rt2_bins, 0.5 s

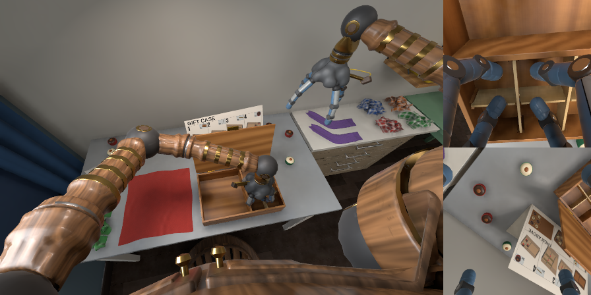R 584 -503 414, 0 0 -100, 0 100 0, 195, tips 0 -110 179, 109 0 179, 0 109 179, -109 0 179. L 355 -237 90, 0 -5 -100, 77 64 -3, 51, tips 0 36 179, 37 -1 177, 1 -35 178, -38 2 177. Base. Camera 106 -19 909, 55 -11 -83, -19 -98 0

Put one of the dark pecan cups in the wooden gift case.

0 128 128 128 128 128 128 0 128 128 128 128 128 128 128 128 128 128 128 128 131 156 169 128 128 128 171 128 129 128 125 128 129 128 127 128 136 128 128 128 128 128
